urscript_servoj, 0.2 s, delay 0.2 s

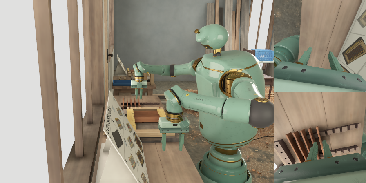R joints 63 66 -47 104 119 -123 -17, 484 -397 60, 0 0 -100, -100 -1 0, 18. L joints 93 81 -83 127 122 -108 -10, 399 362 84, 0 0 -100, 100 1 0, 56. Torso joints 230. Base. Camera 598 1220 553, -6 -96 -27, -100 6 2
servoj([1.0993, 1.1575, -0.8143, 1.8158, 2.0817, -2.1417, -0.3012]) # right
rq_move(213) # right
servoj([1.6246, 1.4191, -1.4405, 2.2087, 2.1325, -1.8888, -0.1695]) # left
rq_move(126) # left
set_torso([0.230])
set_base([0.000, 0.000, 0.0000])

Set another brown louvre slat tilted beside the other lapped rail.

servoj([1.0869, 1.1561, -0.8165, 1.8235, 2.0616, -2.1316, -0.2999]) # right
set_base([0.000, 0.000, 0.0002])
